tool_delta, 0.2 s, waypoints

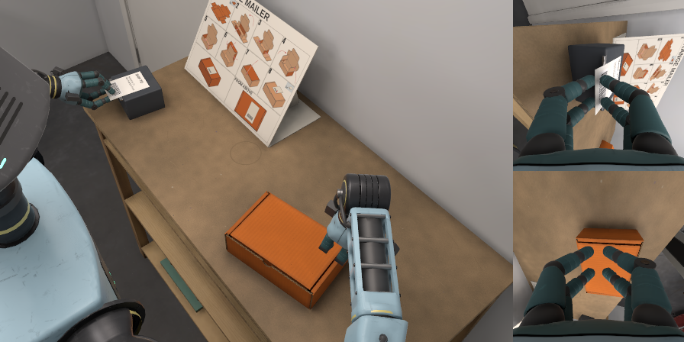R 163 856 519, -2 98 19, -62 14 -77, 12, tips 18 -14 131, 19 14 131, -19 13 131, -19 -13 131. L -419 941 1063, 77 47 43, 41 -88 23, 4, tips 19 9 131, 19 -11 131, -19 -11 131, -19 11 131. Base. Camera 1018, 0 77 64, 100 0 0

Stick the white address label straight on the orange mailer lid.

R500500500500500500501t500500500i500500500m500501500r500500500 L500500500500500500496t500495500i500504500m500504500r500496500 B500500500
